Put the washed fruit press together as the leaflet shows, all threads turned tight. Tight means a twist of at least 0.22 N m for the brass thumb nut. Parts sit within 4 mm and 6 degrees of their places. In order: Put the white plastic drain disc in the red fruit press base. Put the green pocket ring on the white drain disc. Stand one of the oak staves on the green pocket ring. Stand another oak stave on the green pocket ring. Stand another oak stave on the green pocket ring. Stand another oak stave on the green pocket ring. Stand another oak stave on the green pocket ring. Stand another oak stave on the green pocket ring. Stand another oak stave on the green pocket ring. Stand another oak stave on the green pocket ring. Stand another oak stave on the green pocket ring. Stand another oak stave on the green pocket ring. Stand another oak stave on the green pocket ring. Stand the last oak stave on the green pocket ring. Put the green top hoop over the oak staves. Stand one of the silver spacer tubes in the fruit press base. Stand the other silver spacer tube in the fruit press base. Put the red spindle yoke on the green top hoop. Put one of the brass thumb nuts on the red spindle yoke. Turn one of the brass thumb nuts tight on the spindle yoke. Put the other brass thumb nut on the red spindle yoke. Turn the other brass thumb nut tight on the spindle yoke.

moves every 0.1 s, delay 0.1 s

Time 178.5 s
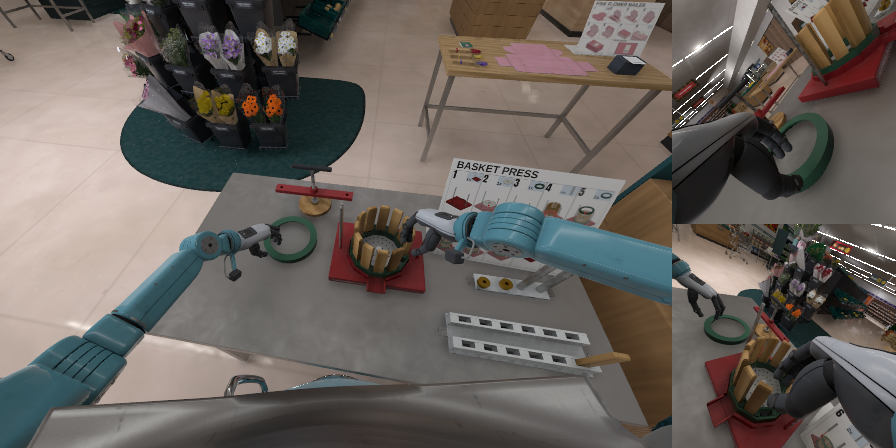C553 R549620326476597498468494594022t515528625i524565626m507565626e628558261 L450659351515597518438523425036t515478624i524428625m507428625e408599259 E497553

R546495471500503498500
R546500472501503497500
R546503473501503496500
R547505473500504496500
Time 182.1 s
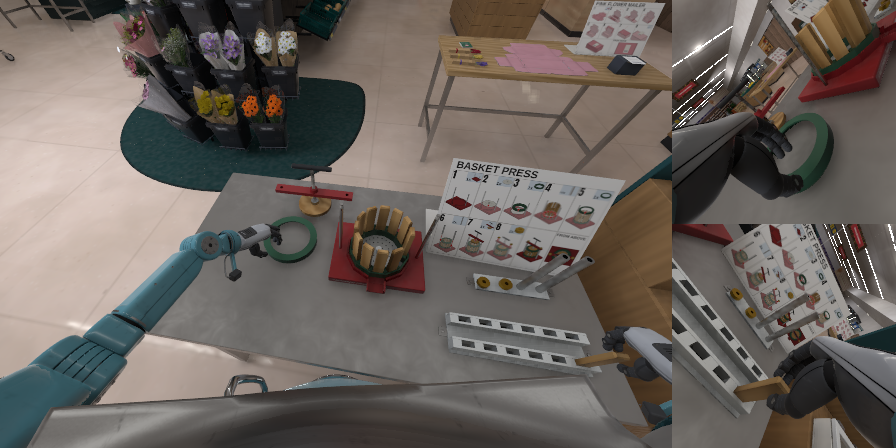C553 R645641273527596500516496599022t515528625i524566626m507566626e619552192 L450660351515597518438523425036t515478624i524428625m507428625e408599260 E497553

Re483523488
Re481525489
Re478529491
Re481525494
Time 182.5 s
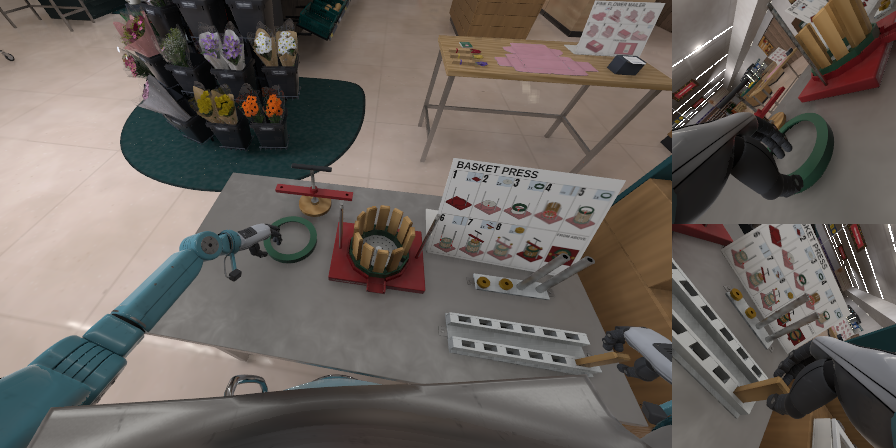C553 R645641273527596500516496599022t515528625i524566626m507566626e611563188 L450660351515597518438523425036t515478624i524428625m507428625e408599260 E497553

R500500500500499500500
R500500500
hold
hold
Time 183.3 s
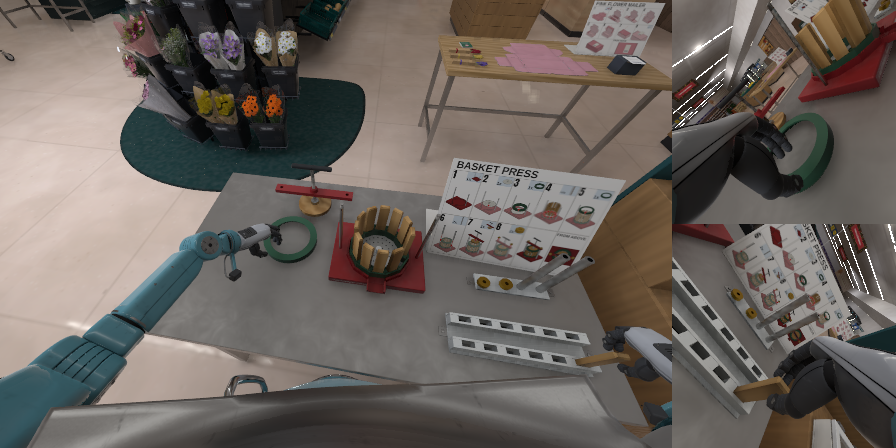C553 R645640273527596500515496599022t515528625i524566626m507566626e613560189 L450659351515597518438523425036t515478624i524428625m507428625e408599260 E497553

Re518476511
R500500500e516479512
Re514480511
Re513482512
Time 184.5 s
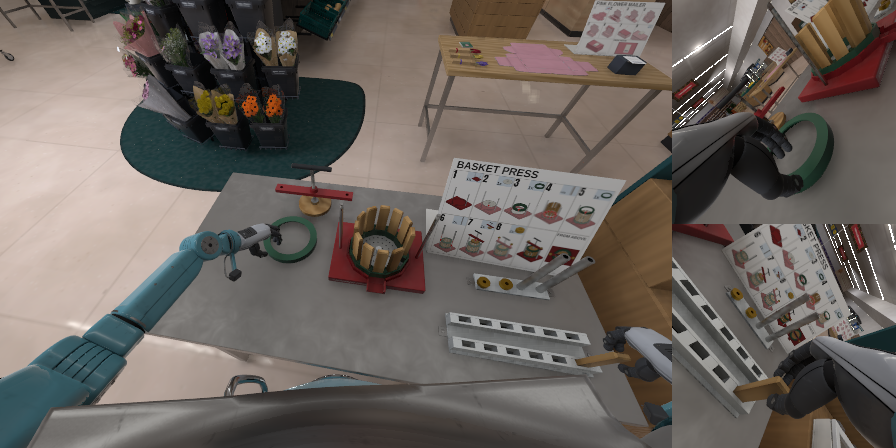C553 R645640273527596500515496599022t515528625i524566626m507566626e627540202 L450659351515597518438523425036t515478624i524428625m507428625e408599259 E497553

R500500500
hold
Rt500505500i500494500m500495500
R500502501500499500500t500506500i500493500m500494500
R500504501t500506500i500493500m500494500
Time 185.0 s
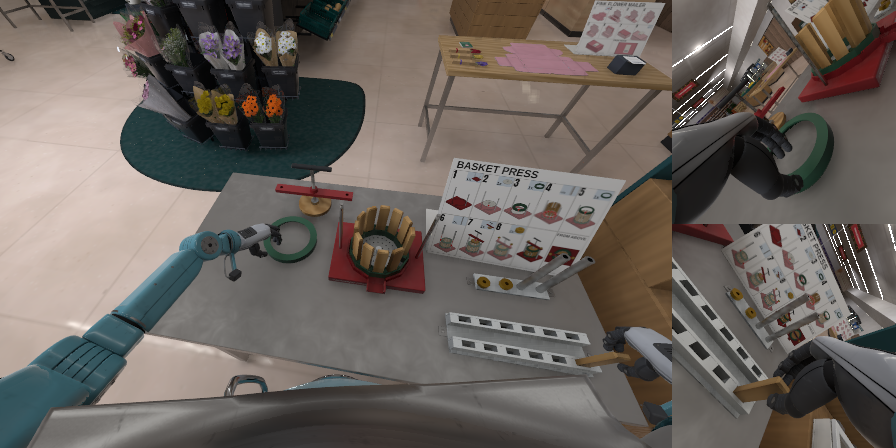C553 R645641273527596500515496599015t515531625i524562626m507562626e627540202 L450659351515597518438523425036t515478624i524428625m507428625e408599260 E497553

Rt500506500i499493500m500494500
R501501500500500501500t500505500i499493500m500494500
Rt500501499i500498499m500496499
R500497500t501507498i499496498
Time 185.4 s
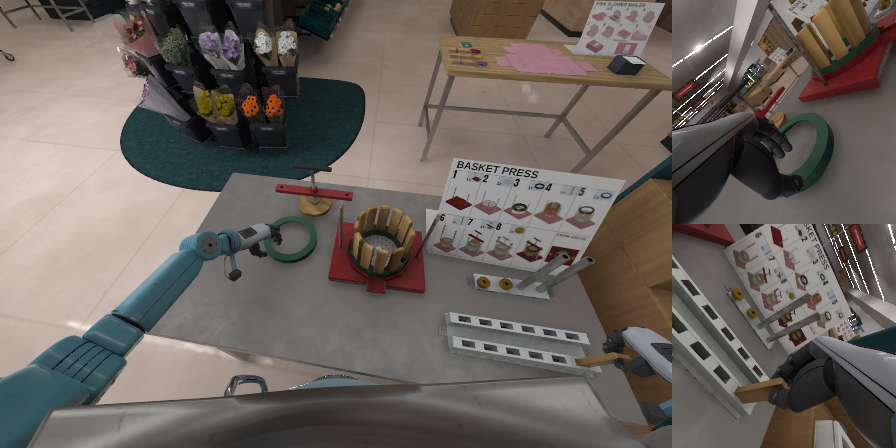C553 R645641273526597500515496599009t515533625i524556626m507557626e627541203 L450659351515597518438523425036t515478624i524428625m507428625e408599260 E497553

R500486500t502513495i499495497m499496497
R500476500t502518494i498493497m499495497
R498473500500498500500
R494476504500495500500t502515495i498491497m499493497
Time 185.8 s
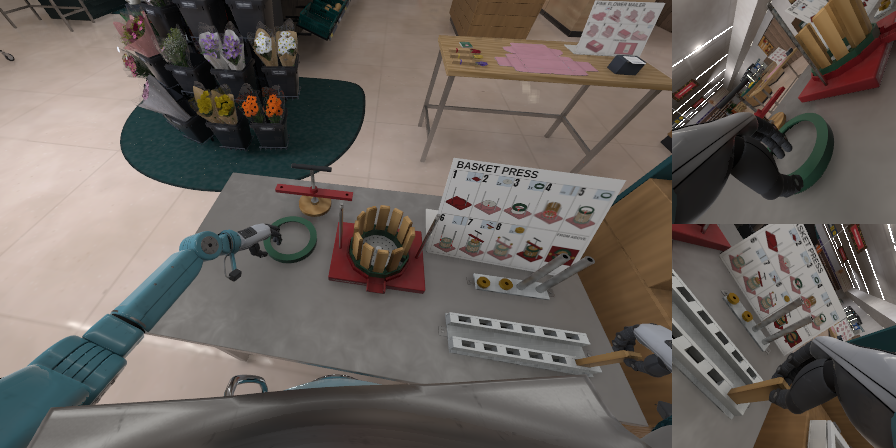C553 R645633273526597500514496599007t515535624i524557626m506558625e627533202 L450659351515597518438523425036t515478624i524428625m507428625e408599260 E497553

R484482512500490500500
R473486520500486500500t502515495
R462489527500483500500
R456491531500483500500
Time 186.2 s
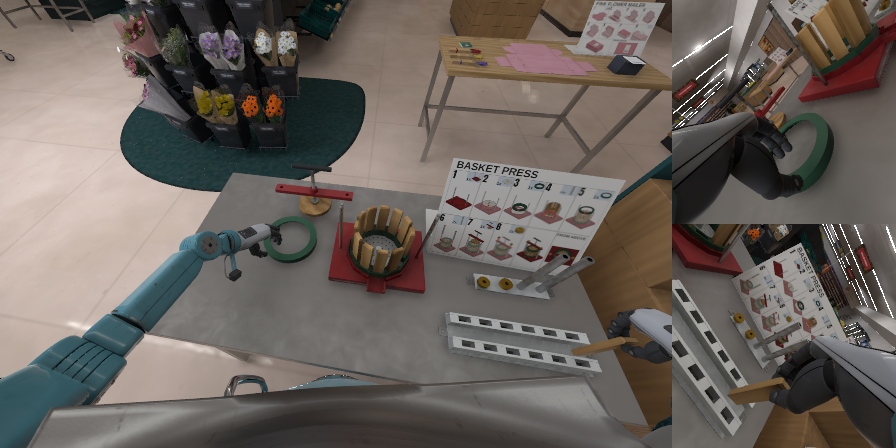C553 R635627281526597505495496600007t515535624i524557626m506557625e628527207 L450659351515597518438523425036t515478624i524428625m507428625e408599260 E497553

R454493532500484500500
R454494532500485500500
R454495531500485500500
R453495530500486500500
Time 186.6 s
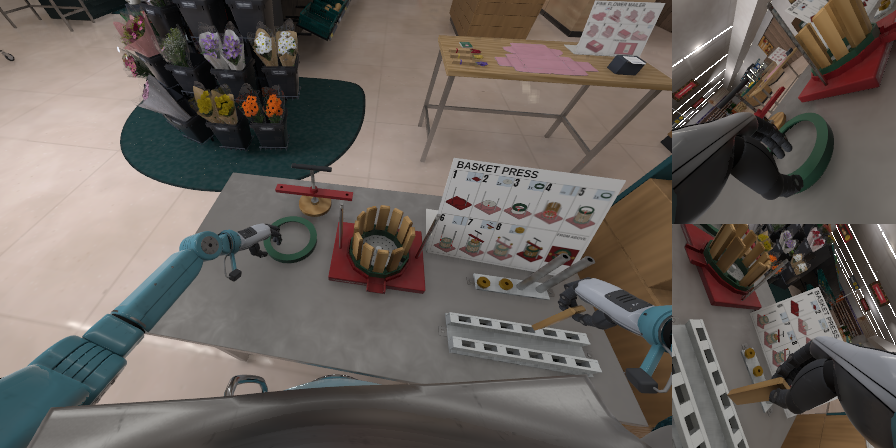C553 R615624295524596510473497596007t515535624i524557626m506557625e633527220 L450659351515597518438523425036t515478624i524428625m507428625e408599260 E497553

R452496529500488500500
R451496529501490500500
R450497528501490501500
R451497527500491501500
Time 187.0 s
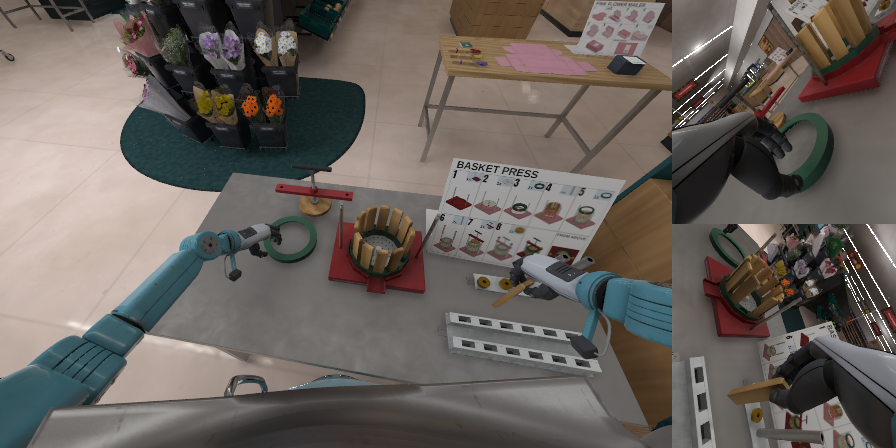C553 R594622307522596515457496590007t515535624i524557626m506557625e635534236 L450659351515597518438523425036t515478624i524428625m507428625e408599260 E497553

R451498527500491500500
R451499529500490500500
R452500530500489500500
R452500530500489500500
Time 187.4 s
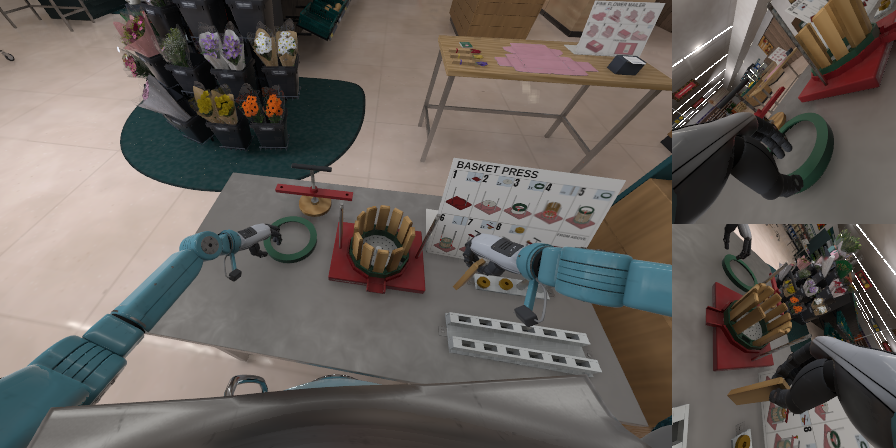C553 R574622319520597517445496583007t515535624i524557626m506557625e633545254 L450659351515597518438523425036t515478624i524428625m507428625e408599260 E497553

R453501530501488500500e481518547
R454502530501487500500
R456504530500486500500
R462507525500486501500
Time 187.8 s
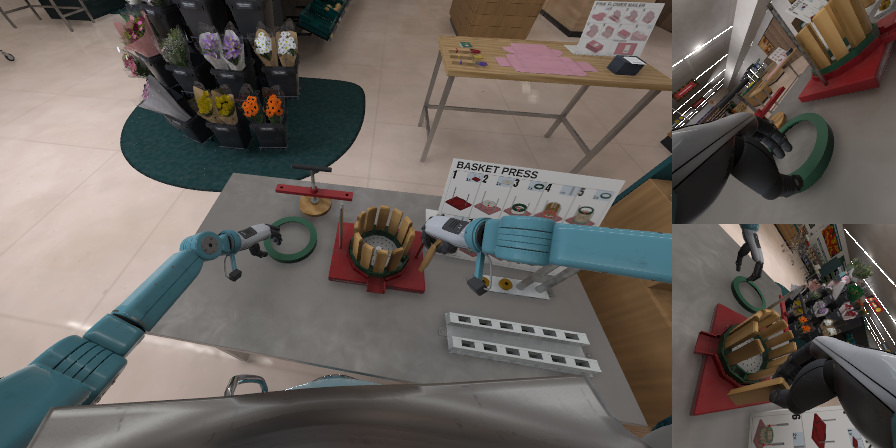C553 R554624332517596521430497572007t515535624i524557626m506557625e624553274 L450660351515597518438523425036t515478624i524428625m507428625e408599260 E497553

R475507517501488501500
R488507508501491500500
Rt501515495m500493497
hold
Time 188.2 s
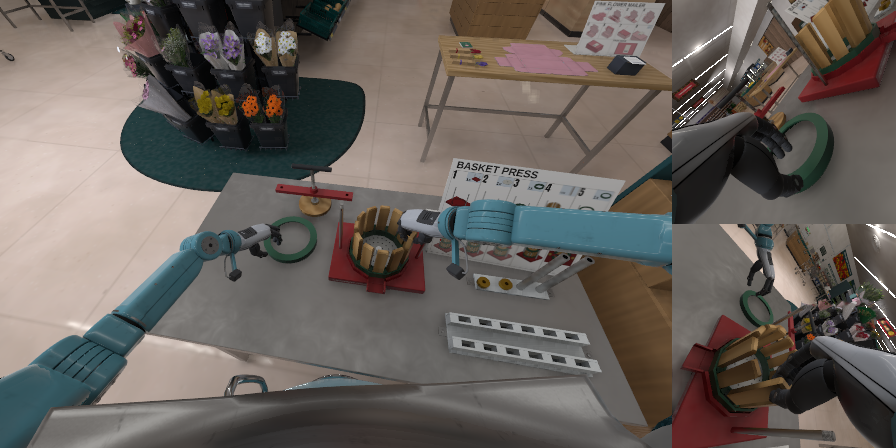C553 R547626337513596523422496562007t515535624i524557626m506557625e619554280 L450660351515597518438523425036t515478624i524428625m507428625e408599260 E497553

hold
hold
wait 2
R500501500501501501500
R500502500502502502500
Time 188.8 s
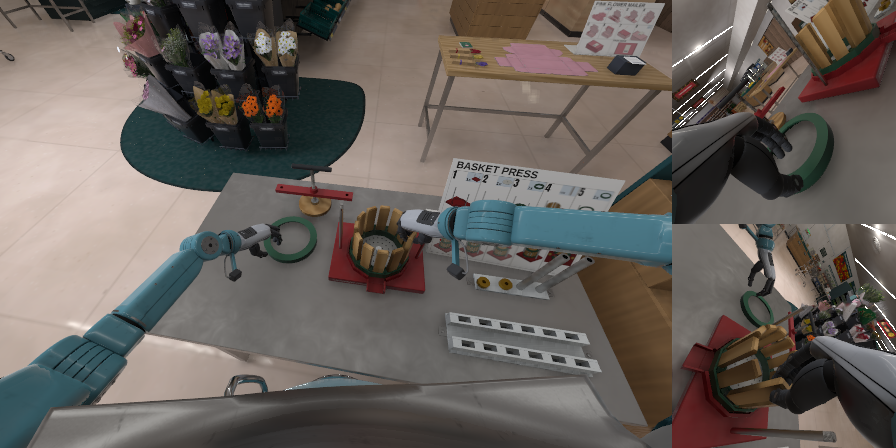C553 R547626337513596524422495562007t514535624i524556626m506557625e620555279 L450660351515597518438523425036t515478624i524428625m507428625e408599260 E497553

R499503499502503501500
R499505499
R499506500500500500500
R501506500
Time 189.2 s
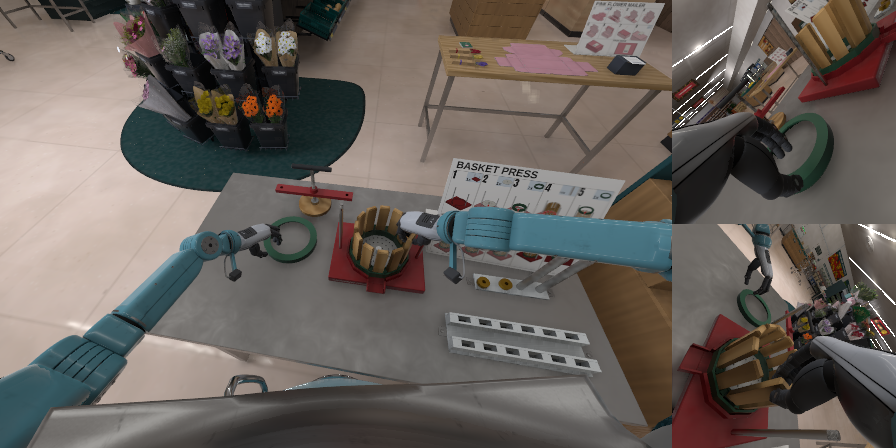C553 R547628337513596525424493564007t514535624i524556626m506557625e619557279 L450660351515597518438523425036t515478624i524428625m507428625e408599260 E497553

R501506500
R500506500
R499505500
R500505500
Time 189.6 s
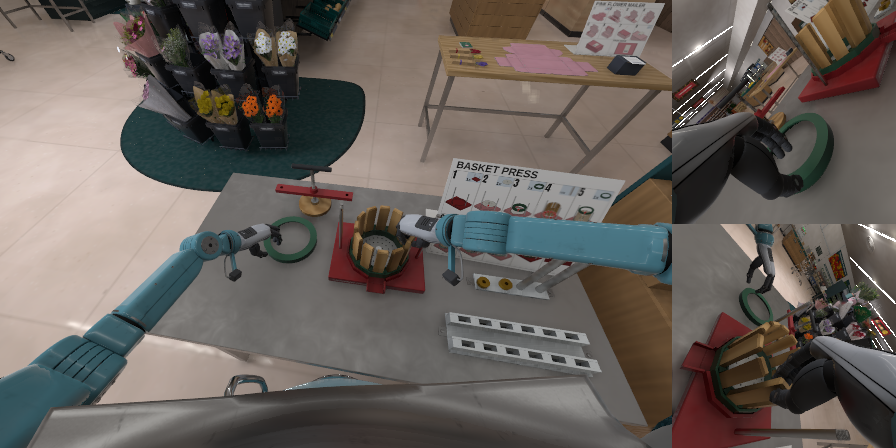C553 R547630337513596525423493564007t514535624i524556626m506557625e619558279 L450660351515597518438523425036t515478624i524428625m507428625e408599260 E497553

R500506500
R500506500
R500506500
R500505500
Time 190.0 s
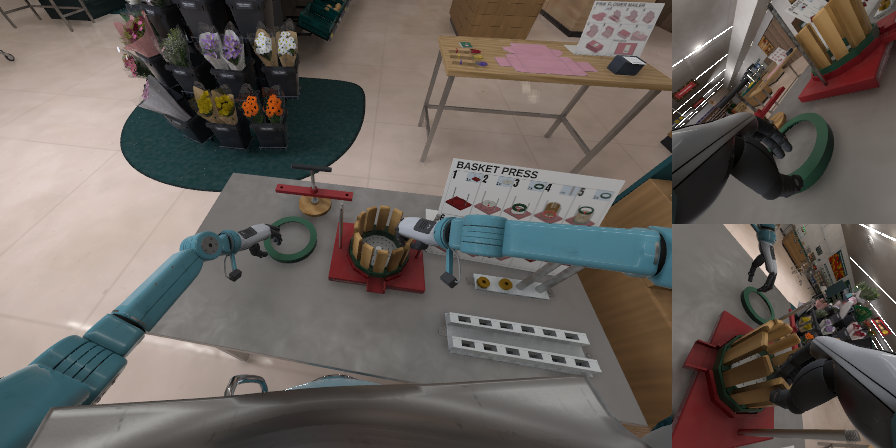C553 R547633337513596525423494564007t514535624i524556626m506557625e618559279 L450660351515597518438523425036t515478624i524428625m507428625e408599260 E497553

R500506500
R500506500
R500505500
hold
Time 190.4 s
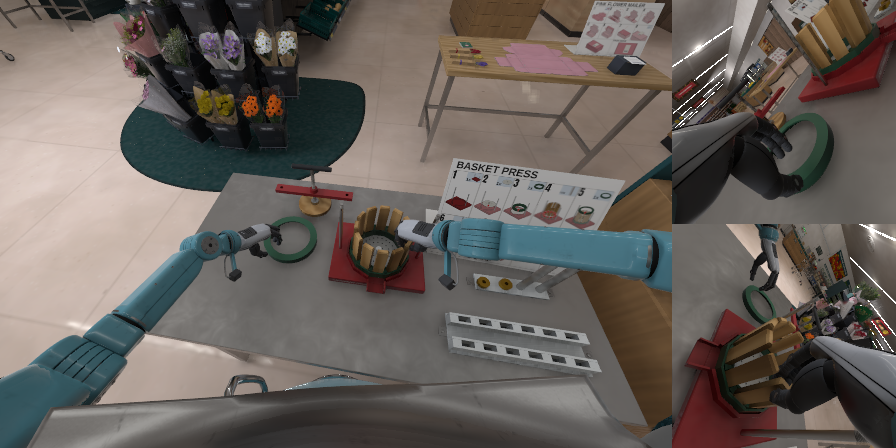C553 R547635337513596525423493564007t514535624i524556626m506557625e618560279 L450660351515597518438523425036t515478624i524428625m507428625e408599260 E497553

hold
R500501499t501508498i499496499m500496498 L501507501
R500500499t500501500i500499500m500499500 L501513501
R501500500t500499500i500501500m500501500 L501515501
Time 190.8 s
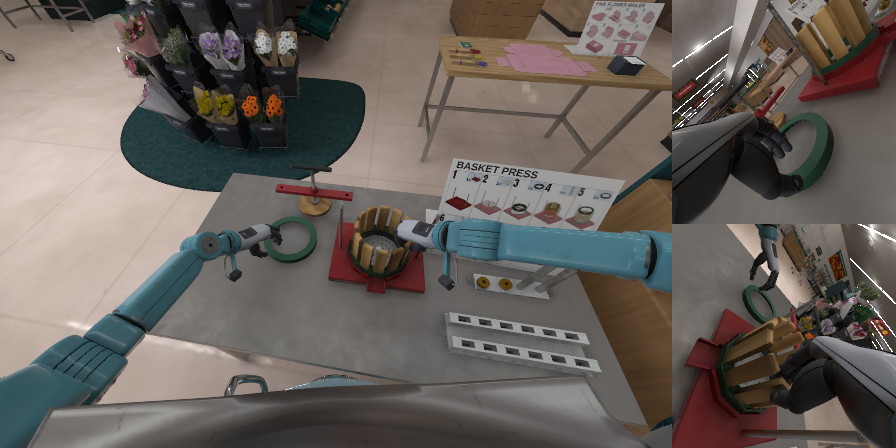C553 R547635337513596525423493564007t514535624i524557626m506558626e618560279 L450662351515597518438523425036t515478624i524428625m507428625e410599260 E497553

R501500500t500499500i500502500m500502500 L500514500t500498500i500502500m500502500
Rt500498500i500502500m500502500 L500513500t500495500i500504500m500505500
R500498500t500498500i500503500m500503500 L500510500i500504500
R500489500t501494500i500507500m500506500 L499506500t500496500i500504500m500505500
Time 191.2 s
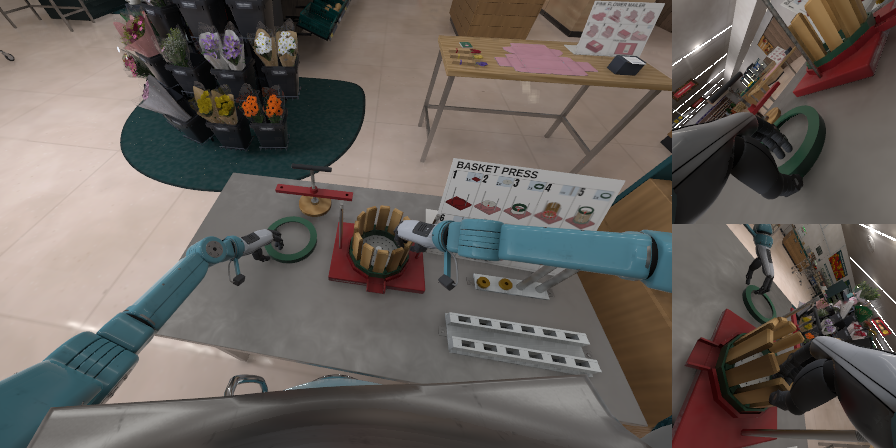C553 R547635337513596525423494564012t513532625i524559626m506560626e618560279 L450667351515597518438523425030t515476624i524430625m507430625e413600262 E497553

R501477500t501497500 Lt500497500i500504500m500505500
R506467497499501500500m500503500 Lt500497500i500504500m500505500
R514463493499502501500t501500500i500501500e516474488 Lt500497500i500504500m500505500
R527468487499503501500t501495500i500505500m500505500 Lt500501500i500504500m500501500
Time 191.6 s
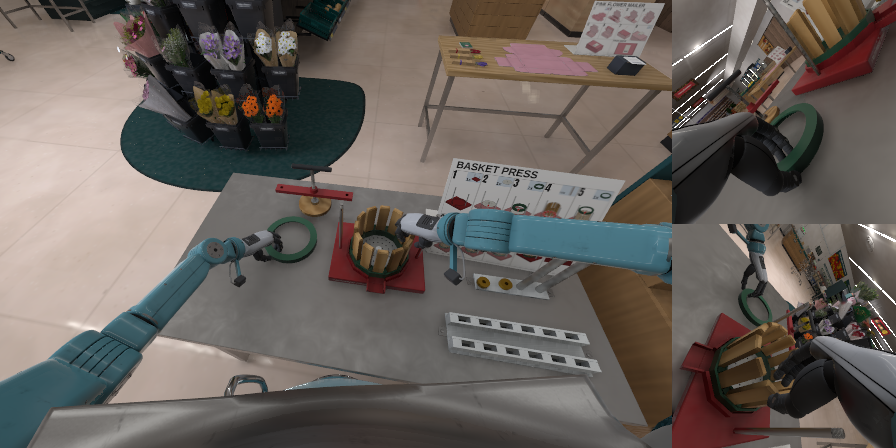C553 R549624336513596524424494565021t514529625i524565626m506565626e622553276 L450668351515597518438523425022t515472624i524435625m507436625e413600262 E497553

R538475481498504501500 Li500505500
R544482479498504501500 Li500505500m500499500
R546487480498504502500 L500499499t500496499i500501499m500503499
R548492484498504502500 L500489499t501488497i499504498m500506497
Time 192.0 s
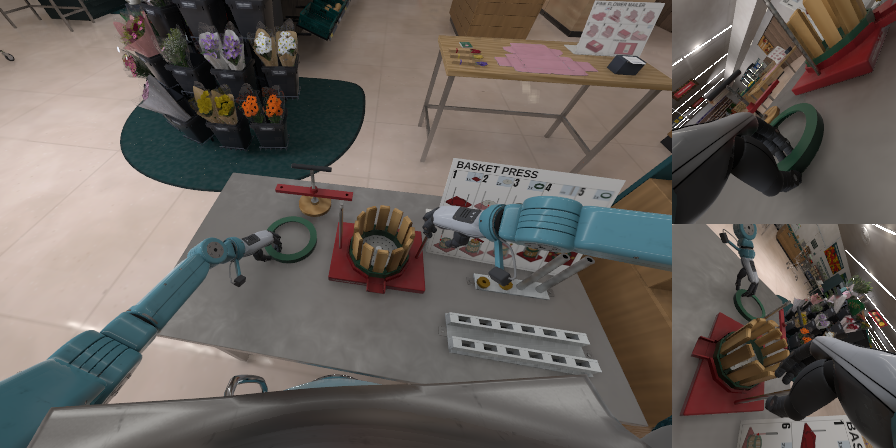C553 R565614328512597522428493569031t515524625i524570626m506570626e632543258 L450668351515597518438523425021t515473624i524438626m507436626e412600261 E497553

R551494488497504501500 L500476500t502483496i499506498m499509497
R552497492497505501500 L501462501501501500500t501487497i499505499m499506498
R553499496498506502500 L501453501501502500500t501489497i499506498
R553501499498506502500 L502446501501503499500t501488497i498508497m500509496
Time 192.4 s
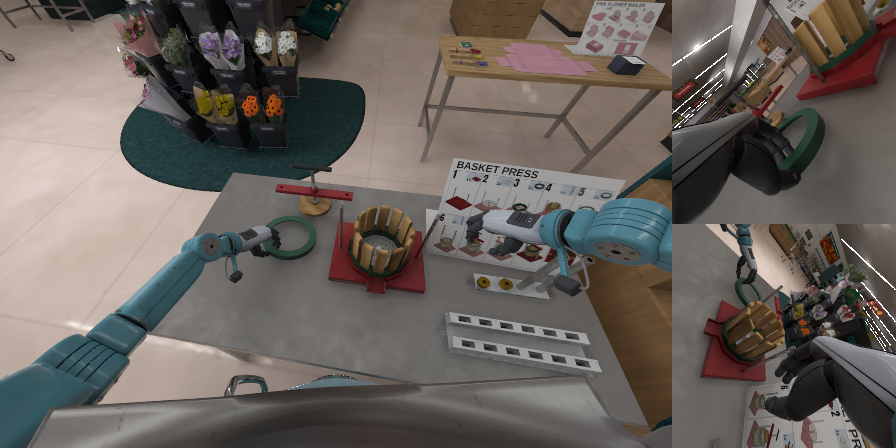C553 R586612323511598518433494574031t515524625i524570626m506570626e635537242 L450657351515597518437523426019t516470624i524436626m506436626e406598259 E497553

R553501500497506502500 L503444501500503499500t501486496i498509497m500510496
R553503500497507503500 L506443501500503499500t501484496i499510497
R553504500497509504500 L508444501500503499500i499509497
R553505501496510504500 L511445501501503499500
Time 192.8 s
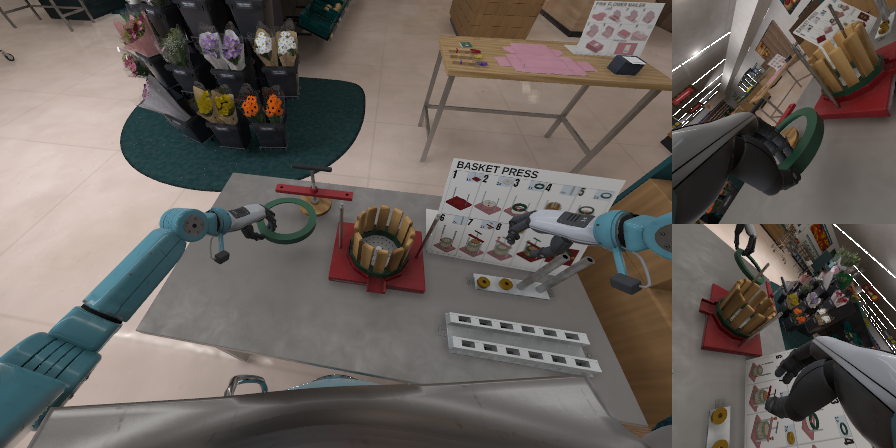C553 R609613323509599513441494581031t515524625i524570626m506570626e635535236 L452633351516597517435523428018t516470624i524437625m507437626e400593261 E497553

R552507501496511505500 L514446502501504499500
R548509501496513506500 L519447502500504499500
R542511501496513506500 L526450501500505499500
R528511501497510504500 L534457499501506499500
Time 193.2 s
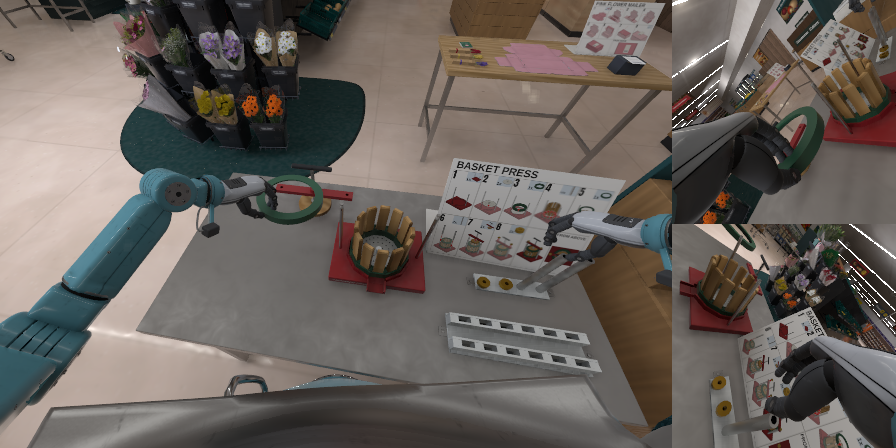C553 R630616323502600506456495590031t515524625i524570626m506570626e635536238 L458611352517597517431524432018t515470624i524437625m507437626e400588269 E497553

R515509500498508503500 L541464497501508499500
R505506499 L547474494501510498500
L552484491501511498500
L554494489501512498500
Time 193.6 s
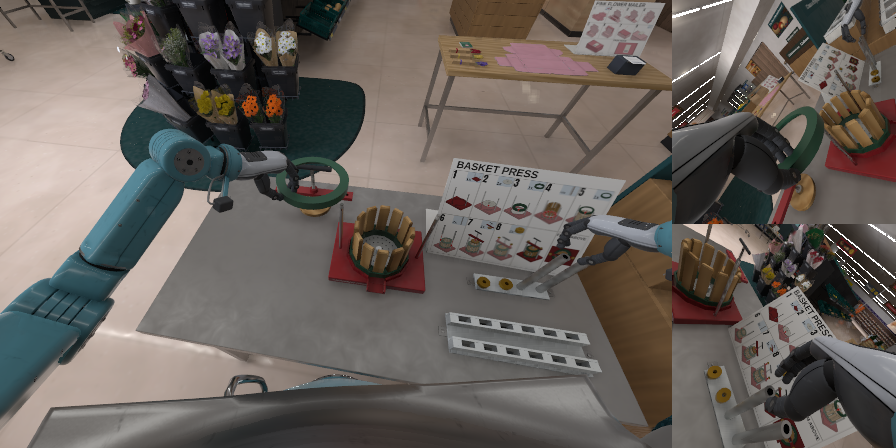C553 R635619323498600503465496594031t515524625i524570626m506570626e635537239 L477597350520597515423525441018t515470624i524437625m507437626e409586279 E497553

L554500489501512498500
L553508489501512498500
L551515490501511498500
L544526491501510498500
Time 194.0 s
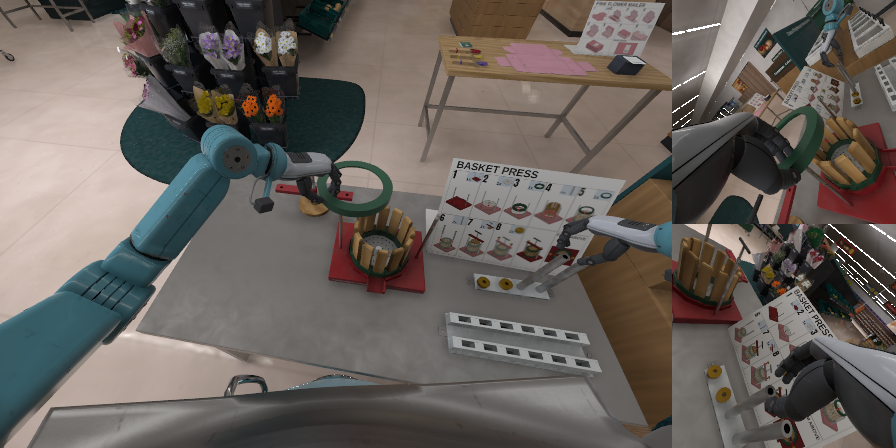C553 R635619323499600503465496593031t515524625i524570626m506570626e635537239 L499599345524596512415527455018t515470624i524437625m507437626e422587284 E497553

L536536492501508498500
L524545495501505498500
L514547497501503499500
L506539498
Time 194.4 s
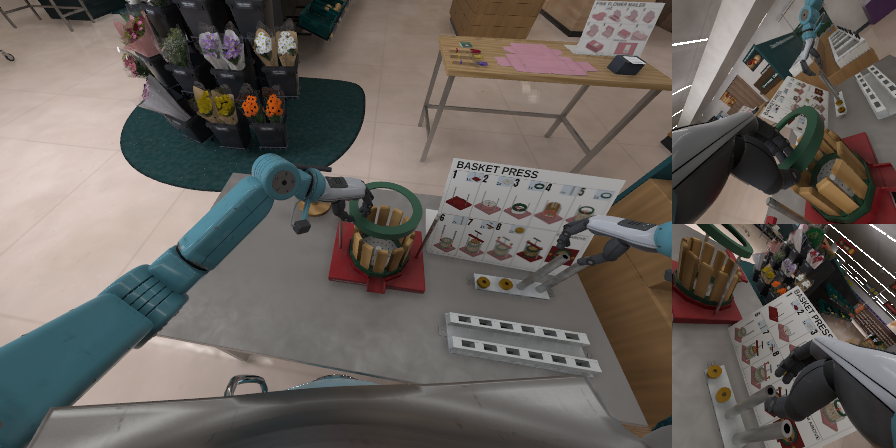C553 R635619323499600503465496593031t515524625i524570626m506570626e635537239 L513615342527596510411529465018t515470624i524437625m507437626e429592281 E497553

L501527499
L500514500m499510495
hold
hold
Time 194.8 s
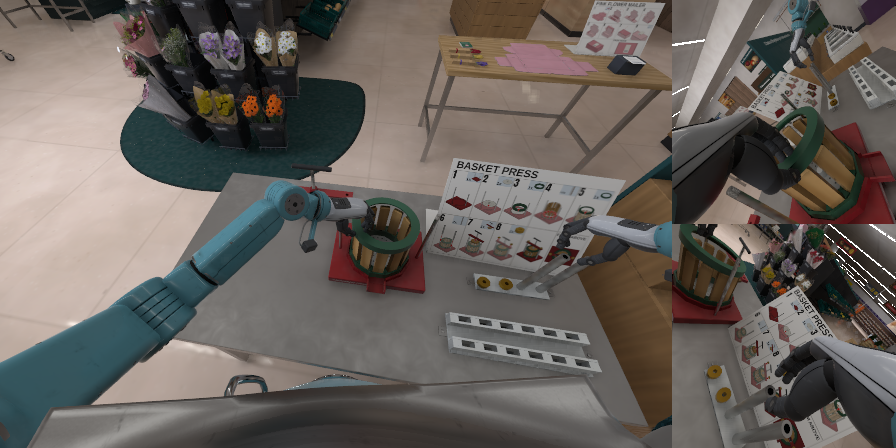C553 R635619323499600504465496593031t515524625i524570626m506570626e635537239 L514625342527596510411529465018t515470624i524438625m507437625e431594279 E497553

hold
L500500499501500498500
L500501498503500497500
L500501498504500497500
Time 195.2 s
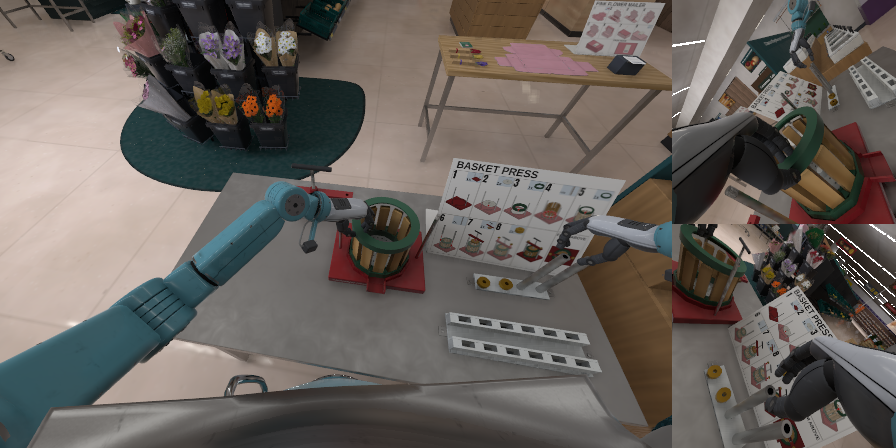C553 R635619323499600504465496593031t515524625i524570626m506570626e635537239 L514625342528595511411531466018t515470624i524438625m506437625e430595278 E497553

L500502499
L500504500
L500505500
L500505499
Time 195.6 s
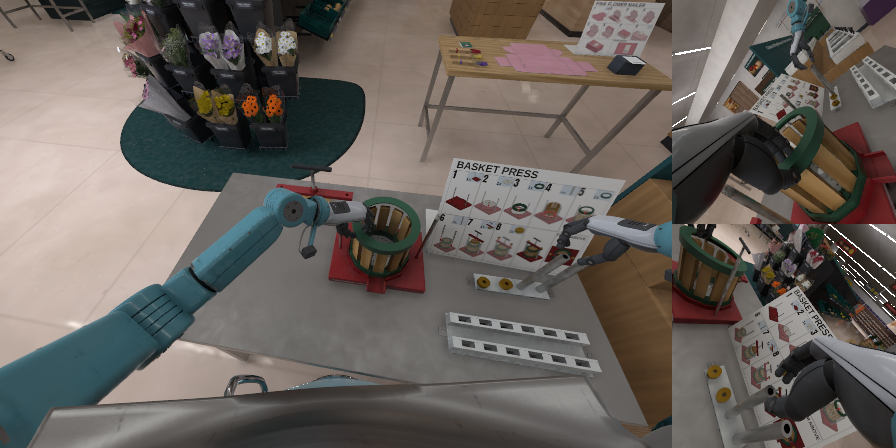C553 R635619323499600504465496593031t515524625i524570626m506570626e635537239 L514627342530594514412533467018t515470624i524438625m506437625e430595277 E497553

L500505499
L500505500
L500505500
L500505500
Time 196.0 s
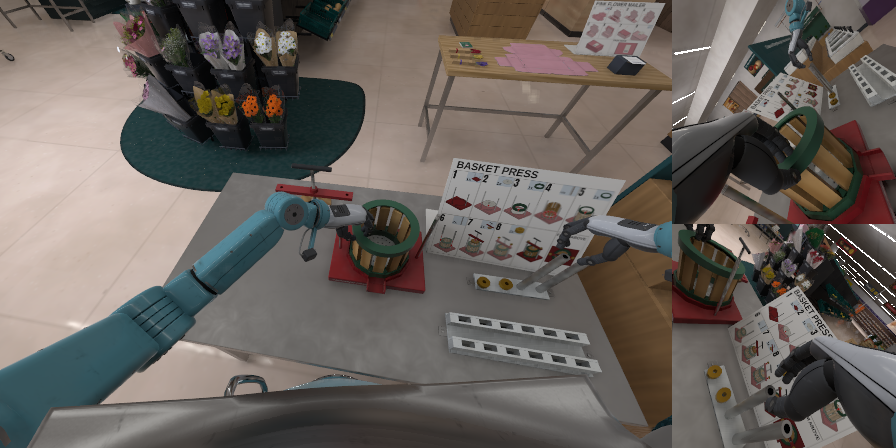C553 R635619323499600504465496593031t515524625i524570626m506570626e635537239 L514629342530594514412533467018t515470624i524438625m506437625e430596276 E497553

L500505500
L500503500
hold
L499501500
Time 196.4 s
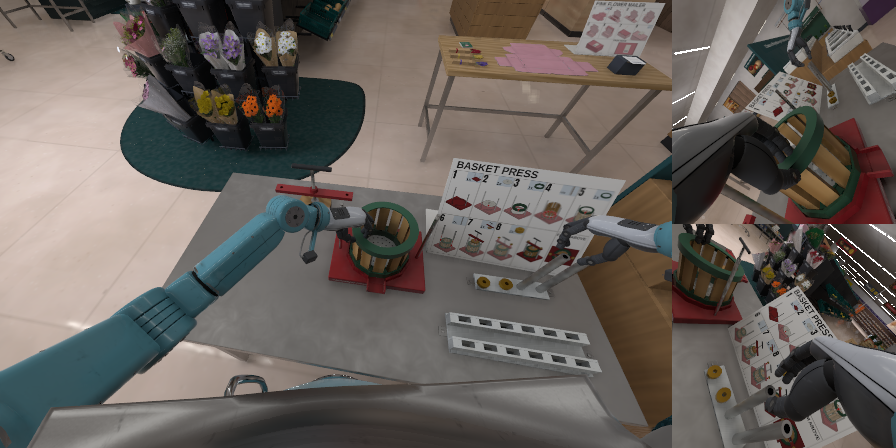C553 R635619323499600504465496593031t515524625i524570626m506570626e635537239 L514631342530594514412533467018t515470624i524438625m506437625e430596276 E497553

hold
hold
R500510501 L500500500t500488497i499506498m499507497
R500519501t500505500i500495500m500496500 L500499500t500496499i500502499m500503499
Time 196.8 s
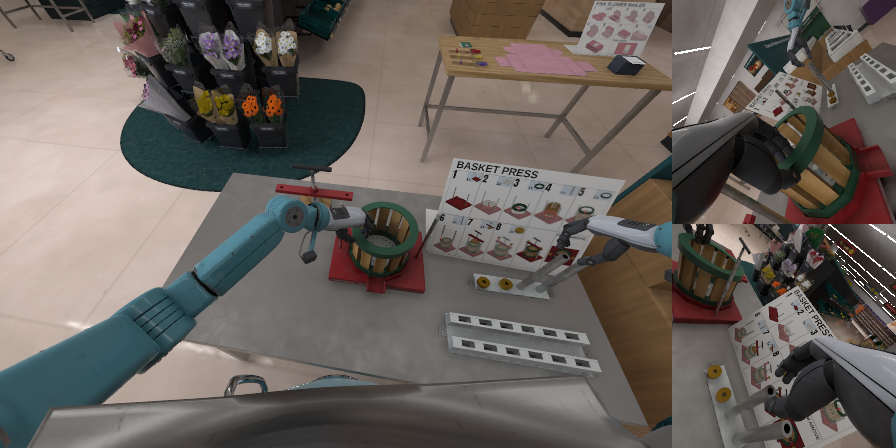C553 R635620323499600504465496593031t515524625i524570626m506570626e635537240 L514631342530594514412533467018t515470624i524438625m506437625e430596276 E497553

R499521501t500507500i500493500m500494500 Lt500501500i500499500m500499500
R500517500i500492500m500494500 Lt500501500i500499500m500499500
R500510500t500506499i500492499m500494499 L500499500t500502500i500498500m500498500
Rt500505499i500492499m500494499 L500497500t500502500i500498500m500498500
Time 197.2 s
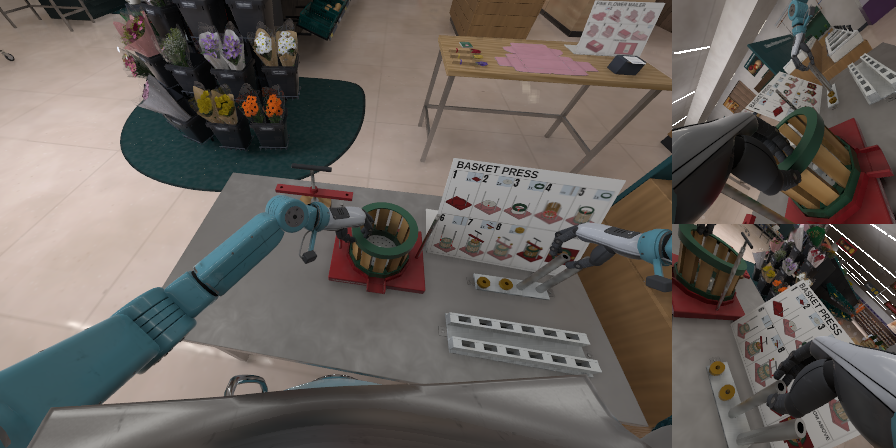C553 R635628323499600503465496593018t515530625i524563626m506564626e635539243 L514630342530594514412533467022t515472624i524436625m506435626e430596276 E497553

Rt500504500i500493500m500494500 L500489500t500506500i500494500m500494500
Rt500499500i500499500m500499500 L499478500
Rt501505499i499498499m500499499 L493471499t500504500m500496499
R500499500t501512496i499496497m500497497 L485468497t500501500
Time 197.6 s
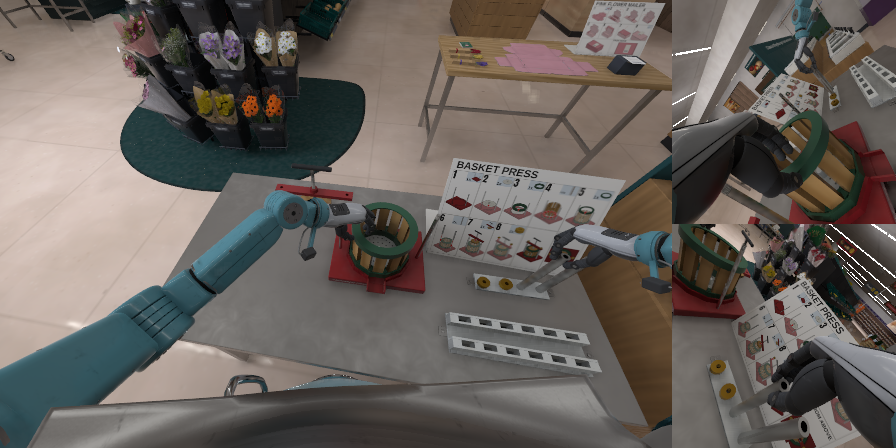C553 R635628323499600504465496593014t515530625i524558626m507560626e635539244 L514624342530594514412533467033t515477624i524430625m506430626e428595277 E497553

R500489500t502515495i498494497m499495497 L472470494499499501500i500498500m500499500
R499477500 L461473492499498501500i500499500m500499500
R499469499t501513496i498492498m500493498 L454478491499497502500
R495466500m500493498e501494483 L452481491498497502500
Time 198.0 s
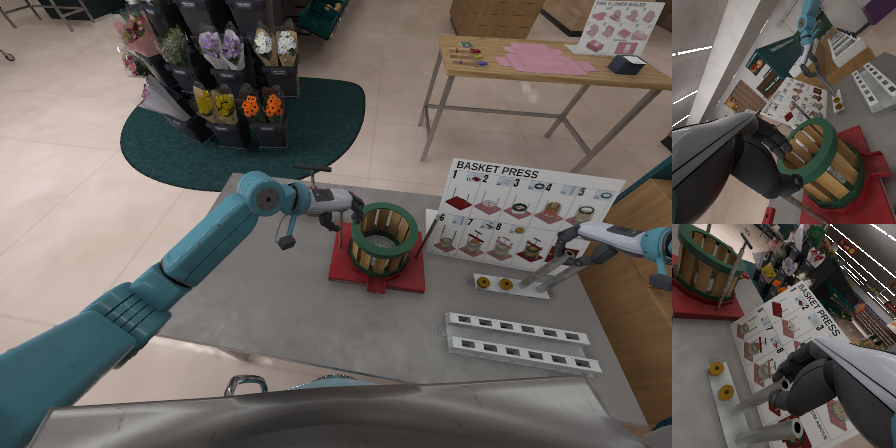C553 R635622323499600504465496593011t515534624i523559625m506561625e635537239 L501612339529595515412532465035t515478624i524428625m506428625e415592275 E497553

R484465501e501495484 L451484491498497502500
R471465503e500495486 L450486491498496503500e467491484
R461467504 L450486491498495503500
R456471503 L450487491497495503500
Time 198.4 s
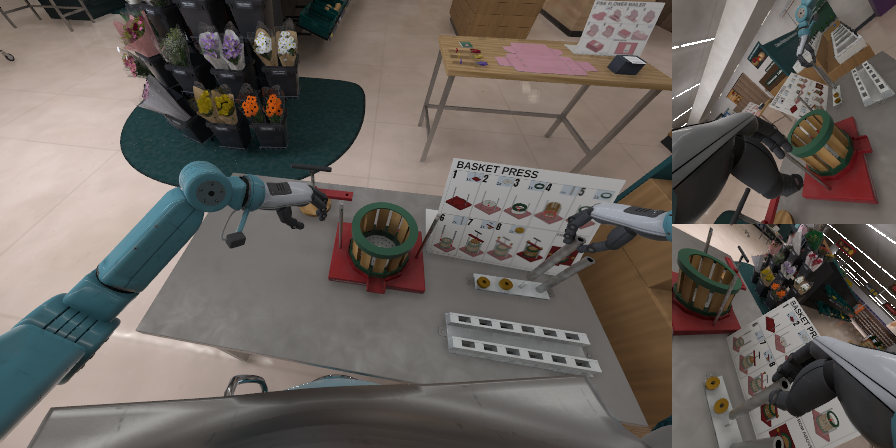C553 R626607324499600504465496593011t515533624i524558626m506560625e635535234 L480605335524596514413528459035t515478624i524428625m506428625e401589269 E497553

R453473504 L451486491497494504500
R453475504 L451487490497493505500
R452476504 L451487489496492505500
R451476505 L451487490495491506500
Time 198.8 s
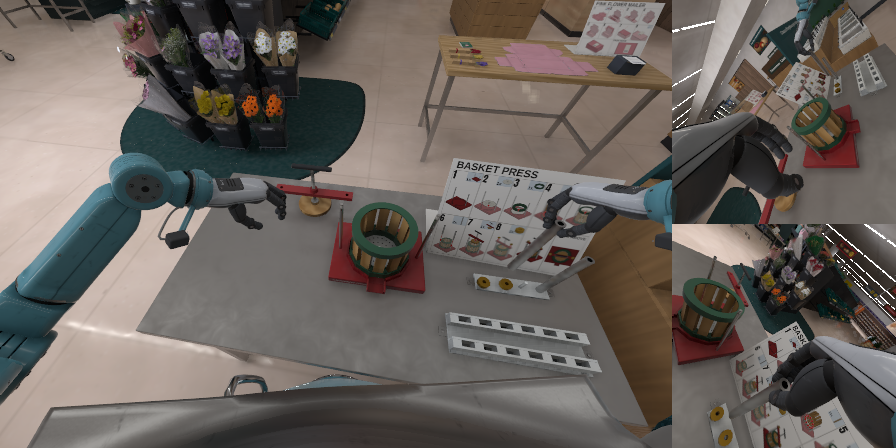C553 R607596326499600504465496593011t515533624i524558626m506560625e635534235 L459599331517598513416521450035t515478624i524428625m506428625e387581261 E497553

R451476506 L451488490495490506500
R452477506 L452490490494489506500
R452478506 L456493490493488507500
R451478507 L462495491493488507500
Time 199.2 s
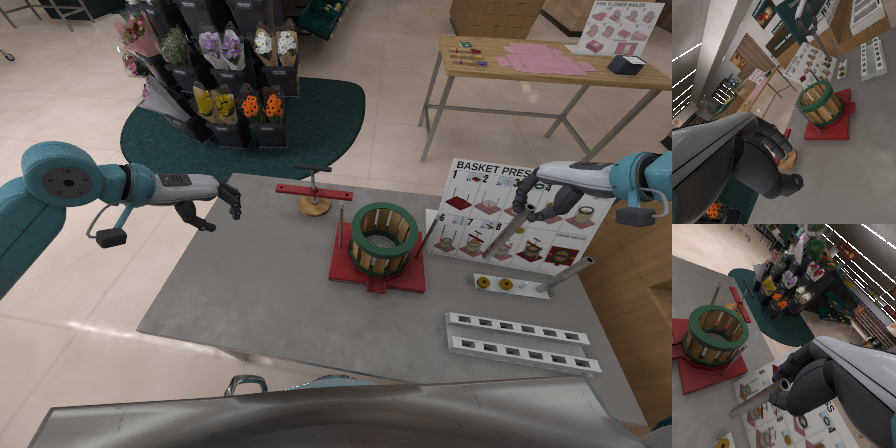C553 R586586328499600504465496593011t515533624i524558626m506560625e635535245 L438595326508599507424510436035t515478624i524428625m506428625e376572253 E497553

R451478508 L475499495495490505500
R452478509499499500500e489501547 L487503498496493503500
R452478511e484499550 L495503500498496502500
R452478512
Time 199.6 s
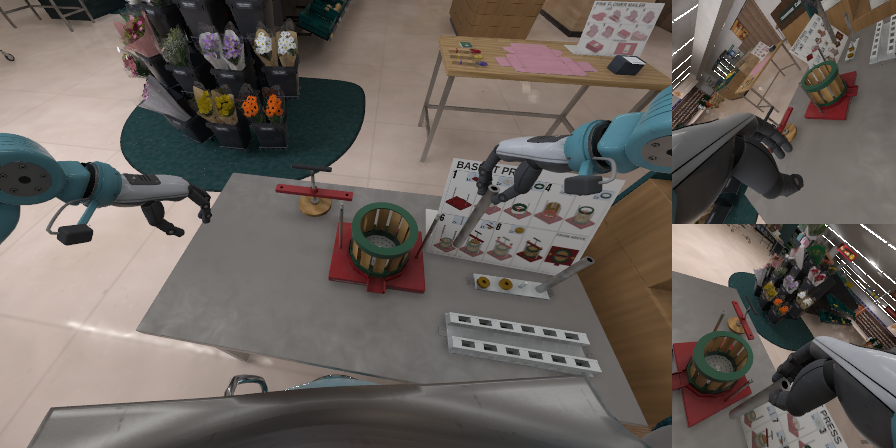C553 R566577332499600503464497593011t515533624i524558626m506560625e630536264 L428595324501600500432501426035t515478624i524428625m506428625e374568250 E497553

R451480512
R451481513
R451482515501500500500
R451484517
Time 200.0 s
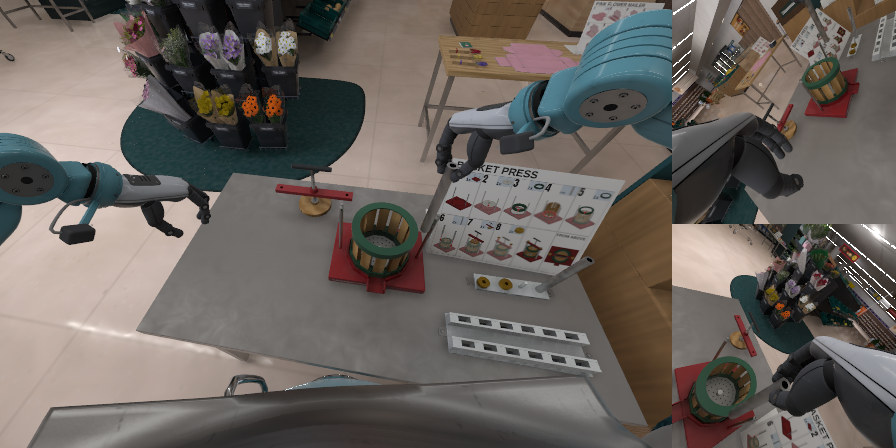C553 R545569337499600503464497593011t515533624i524558626m506560625e618535285 L428595324500600500433500426035t515478624i524428625m506428625e374568250 E497553

R451487518e459489540
R451489518
R451492520
R452496521
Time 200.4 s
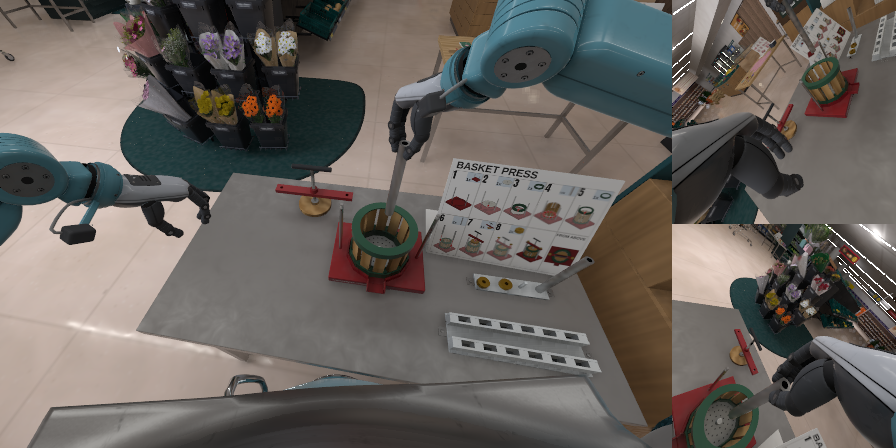C553 R524563345499600503464497593011t515533624i524558626m506560625e600532301 L428595324500600500433500426035t515478624i524428625m506428625e374568250 E497553

R454502520
R459508518
R472514513
R486516507
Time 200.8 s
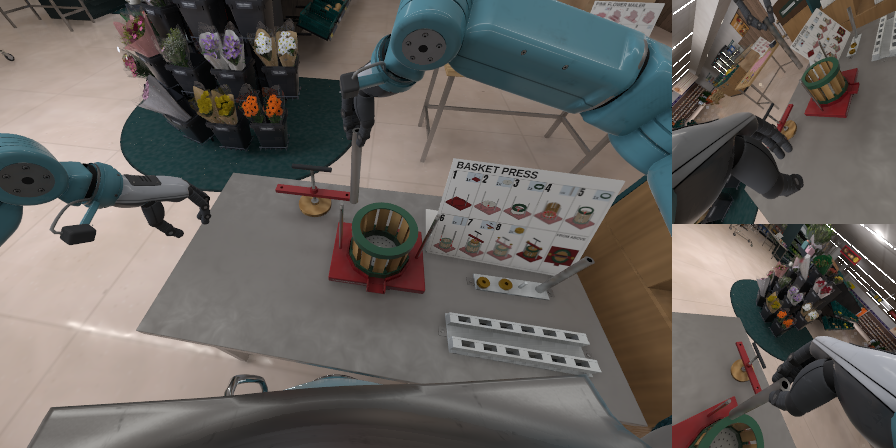C553 R506565353499600503464497593011t515533624i524558626m506560625e584533309 L428595324500600500433500426035t515478624i524428625m506428625e374568250 E497553

R496511502
hold
R500501500
hold
